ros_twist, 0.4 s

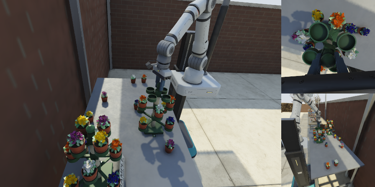R 356 -339 1076, 0 0 -100, -91 -42 0, 30. Base. Camera 1070 -534 1506, -83 10 -55, 8 99 7

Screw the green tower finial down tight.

twist: {linear: {x: 0.001, y: 0.000, z: 0.000}, angular: {x: 0.00, y: 0.00, z: -2.02}}
gripper: {position: 0.023}
cmd_vel: {linear: {x: 0.000, y: 0.000}, angular: {z: 0.000}}
